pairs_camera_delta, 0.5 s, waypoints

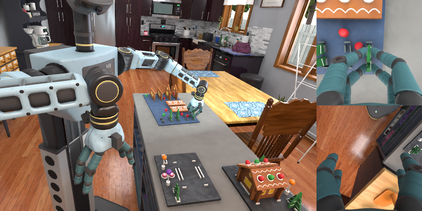R -129 158 488, -8 90 43, 66 -28 70, 112, tips 19 -66 131, 19 66 131, -19 66 131, -19 -66 131. L 238 54 1332, -14 76 64, 96 -5 28, 0, tips 19 8 131, 19 -9 131, -19 -8 130, -19 8 130. Base. Camera 653, 8 -90 -43

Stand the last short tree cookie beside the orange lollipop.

R: position x=-1 y=+0 z=-1 rotation rx=+0.1 ry=+0.0 rz=+0.0 index index_x=+0 index_y=+0 index_z=+0 middle middle_x=+0 middle_y=+0 middle_z=+0 ring ring_x=+0 ring_y=+0 ring_z=+0 | L: position x=-15 y=-16 z=-47 rotation rx=-0.7 ry=+13.2 rz=+6.3 grip=-1 thumb thumb_x=+0 thumb_y=-12 thumb_z=-5 index index_x=+0 index_y=+20 index_z=-11 middle middle_x=+0 middle_y=+17 middle_z=-9 ring ring_x=+0 ring_y=-16 ring_z=-8 | base forward=+0 left=+0 turn_left=+0.0
